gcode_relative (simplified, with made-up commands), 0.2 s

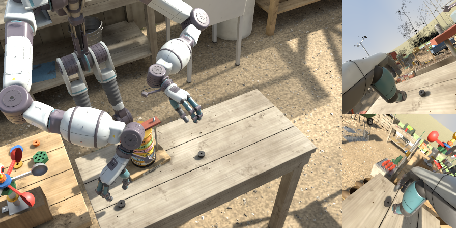R 755 -239 879, 0 -1 -100, 3 -100 1, 50, tips 21 23 153, 33 93 155, 9 93 155. L 651 191 933, 60 14 -79, -77 -16 -62, 59, tips 22 -18 154, 33 -97 155, 9 -98 154. Base. Camera 1568 -450 2088, -61 36 -71, 55 83 -5

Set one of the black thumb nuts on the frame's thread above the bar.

T1 G91 G1 X6.5 Y1.7 Z-9.0 A0.3 B0.6 C-1.8 S49.9
T2 G91 G1 X0.0 Y0.0 Z0.0 A0.0 B0.0 C0.0 S58.6
